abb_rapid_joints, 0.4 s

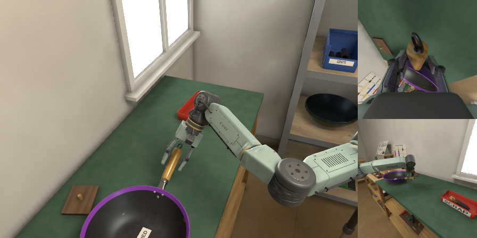R joints -56 97 84 97 119 98 -141, 831 186 110, 34 48 -81, -88 -13 -45, 51. Torso joints 603. Base. Camera 514 802 845, 33 -71 -62, -92 -39 -4
MoveAbsJ [-56.2,97.0,83.6,96.5,118.8,97.8,-141.4], vmax, fine, tool0;
g_MoveTo 50.9;
Set_torso [602.9];
Set_base [0.0,0.0,0.0];

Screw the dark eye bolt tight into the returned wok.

MoveAbsJ [-52.8,103.0,85.0,95.3,115.6,102.8,-141.0], vmax, fine, tool0;
Set_base [0.2,0.2,0.0];
